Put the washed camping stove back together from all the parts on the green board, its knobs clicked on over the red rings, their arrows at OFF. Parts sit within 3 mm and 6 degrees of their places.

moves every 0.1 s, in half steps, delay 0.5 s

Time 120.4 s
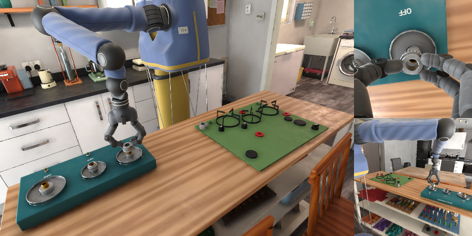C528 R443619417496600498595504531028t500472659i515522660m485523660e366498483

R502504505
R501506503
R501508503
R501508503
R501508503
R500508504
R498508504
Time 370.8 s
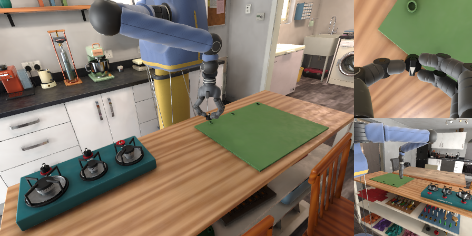C528 R533621475500600500595500468020t500476659i515518660m485519660e439500447

R395498489499474502500e385510552
R395498484499474502500
R397496481499472502500
R397498479500472504500
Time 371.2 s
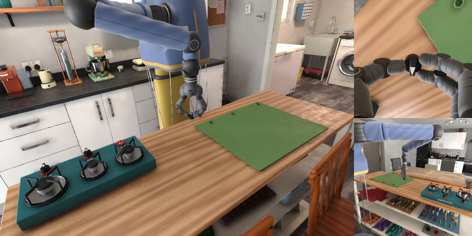C528 R510619474499600500599501488020t500476659i515518660m485519660e417494453

R399498475498474504500
R402498470499474502500
R401498467499474502500
R401498463498472504500
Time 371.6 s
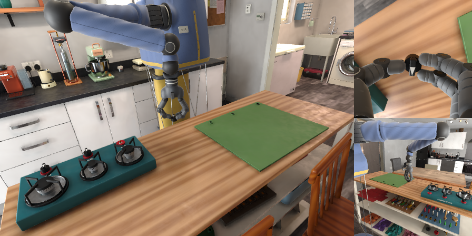C528 R488618470499600499600501508020t500476659i515518660m485519660e391496464

R404498460498472504500
R408498457499472502500
R407500454497474501500
R410504452497478501500
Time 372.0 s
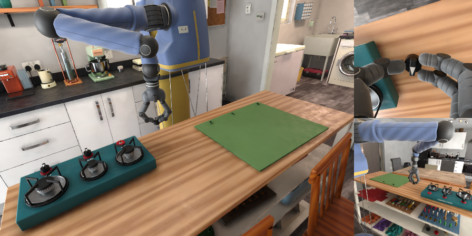C528 R466619464498600499596502528020t500476659i515518660m485519660e369501480

R414508453499484502500
R431512459499490502500
R451514468
R474516484
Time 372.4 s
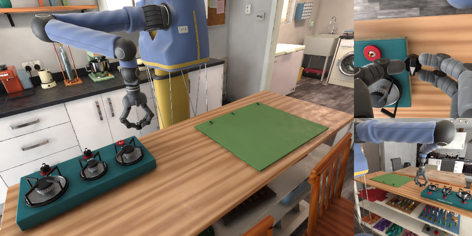C528 R445619454498600498588503547020t500476659i515518660m485519660e353506496

R492516498
R501510503497500501500
hold
hold
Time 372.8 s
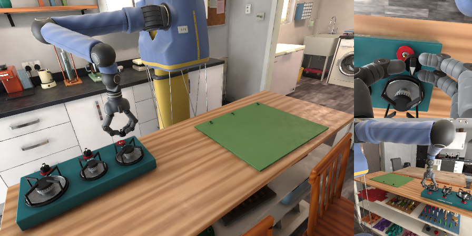C528 R428622444498600498583503556020t500476659i515518660m485519660e346508506

hold
hold
R500498504
R500502504500502500500
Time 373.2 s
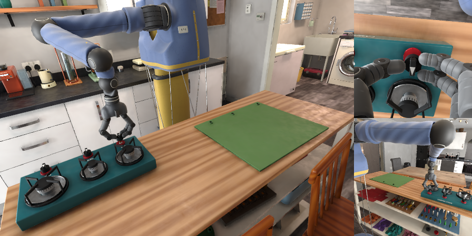C528 R426625443497600497583504556020t500476659i515518660m485519660e345509507

R498506504
R499508502
R501508503
R503508504
R501508503
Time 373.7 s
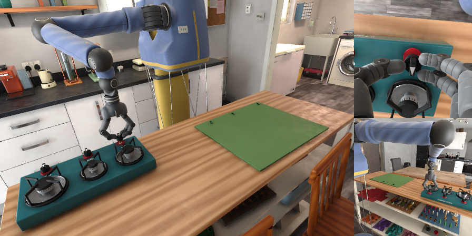C528 R426625443497600497583504556020t500476659i515518660m485519660e345509507

R501506503
R500502504
hold
hold
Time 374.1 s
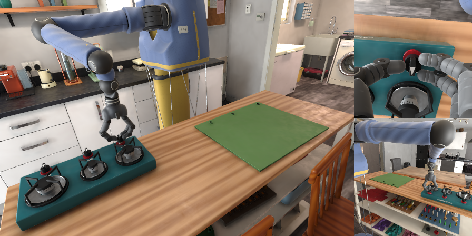C528 R426628443497600497583504555020t500476659i515518660m485519660e346509506

R501502503t500508497i500493497m500492497
R501508503t500512495i500489495m500489495
R500514504t500513494i500488494m500488494
R500520504
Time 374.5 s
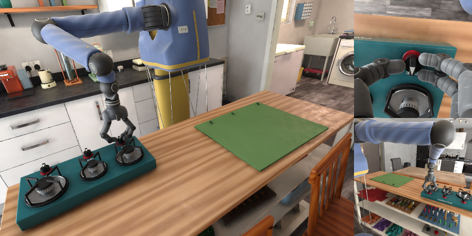C528 R426629443497600497583504555020t500476659i515518660m485519660e346509506

R500522504t500515493i500489495m500488495
R498522504t500515493m500489496
R498522504
hold
